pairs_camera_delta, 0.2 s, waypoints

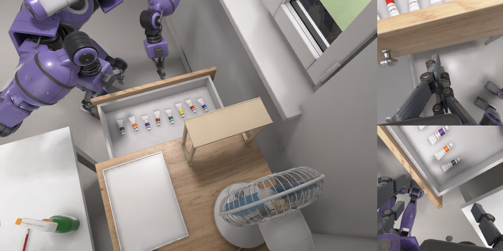R -303 -111 853, -7 37 93, -43 83 -36, 128. L -128 -236 1102, 9 74 66, -94 29 -19, 0. Camera 1712, 7 -37 -93

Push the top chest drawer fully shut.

R: position x=+0 y=+0 z=+0 | L: position x=+4 y=+13 z=-5 grip=+1
